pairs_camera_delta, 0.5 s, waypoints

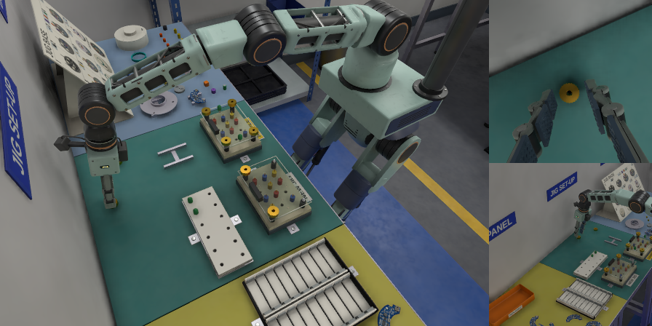R -345 78 856, -19 68 70, -33 -72 61, 40. Base. Camera 756, 0 -64 -77

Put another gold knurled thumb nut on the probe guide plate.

position x=+1 y=+17 z=+16 | base forward=+0 left=+0 turn_left=+0.0
